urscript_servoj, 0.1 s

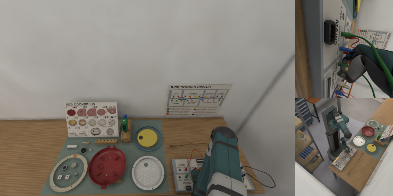R joints 19 90 124 -94 -63, 390 -138 41, 34 -69 -64, 90 45 0, 0, tips 17 35 107, 18 56 110, 7 45 62. Torso joints 856. Base. Camera 24 182 1015, 74 8 -66, 10 -99 0
servoj([0.3324, 1.5778, 2.1618, -1.6348, -1.1049])
rq_move(255)
set_thumb([0.017, 0.035, 0.107])
set_index([0.018, 0.056, 0.110])
set_middle([0.007, 0.045, 0.062])
set_torso([0.856])
set_base([0.000, 0.000, 0.0000])

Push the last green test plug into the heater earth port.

servoj([0.3340, 1.5749, 2.1651, -1.6334, -1.1049])
set_thumb([0.019, 0.045, 0.100])
set_index([0.021, 0.048, 0.101])
set_middle([0.007, 0.043, 0.067])
set_base([0.000, 0.000, -0.0004])
